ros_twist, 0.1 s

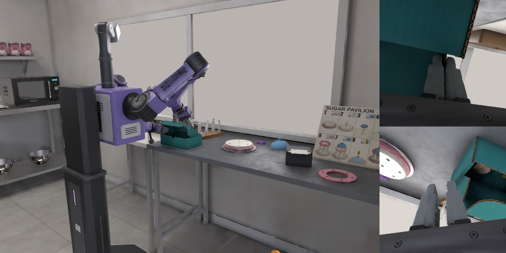R 485 -127 151, 60 -4 -80, -42 83 -36, 15. L 517 114 92, 95 6 -29, -8 100 -4, 6. Base. Camera -740 -1252 505, 72 66 -21, 67 -74 -2

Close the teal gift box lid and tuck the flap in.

right_twist: {linear: {x: 0.023, y: 0.109, z: 0.079}, angular: {x: -0.37, y: 0.86, z: 0.91}}
right_gripper: {position: 0.015}
left_twist: {linear: {x: 0.000, y: 0.000, z: 0.000}, angular: {x: 0.00, y: 0.00, z: 0.00}}
left_gripper: {position: 0.004}
cmd_vel: {linear: {x: 0.000, y: 0.000}, angular: {z: 0.00}}
